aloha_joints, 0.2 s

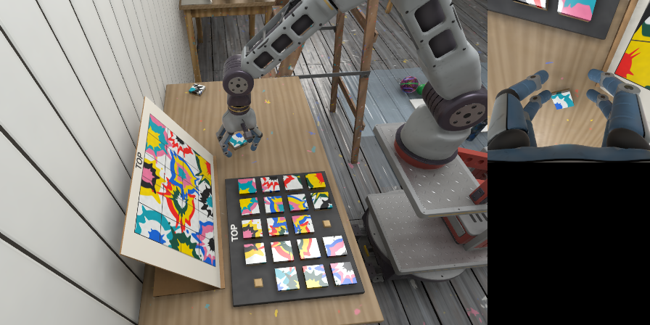R joints 5 36 101 1 43 -19, 859 -50 73, 1 1 -100, 97 24 1, 60, tips 19 -38 146, 18 38 146, -18 38 146, -18 -38 146. Torso joints 386. Camera 896 555 746, -5 -62 -78, -100 9 -1
[0.091, 0.620, 1.758, 0.009, 0.753, -0.336, 0.47, 0.019, -0.038, 0.146, 0.018, 0.038, 0.146, -0.018, 0.038, 0.146, -0.018, -0.038, 0.146, 0.386]

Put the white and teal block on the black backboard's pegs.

[0.174, 0.642, 1.727, -0.001, 0.765, -0.474, 0.48, 0.019, -0.038, 0.146, 0.018, 0.037, 0.146, -0.018, 0.038, 0.146, -0.018, -0.038, 0.147, 0.386]
